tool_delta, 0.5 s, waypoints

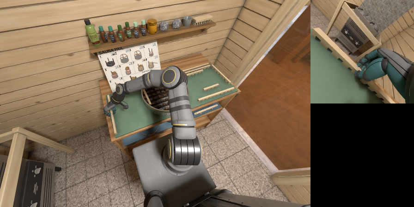R -283 681 372, -7 100 -3, -93 -7 -36, 8, tips 13 29 104, 20 50 106, 5 50 105. Base. Head -22 56. Camera 720, 0 83 55, 100 0 0

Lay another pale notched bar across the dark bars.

R499477439500500500492t502517494i499491497m500493497
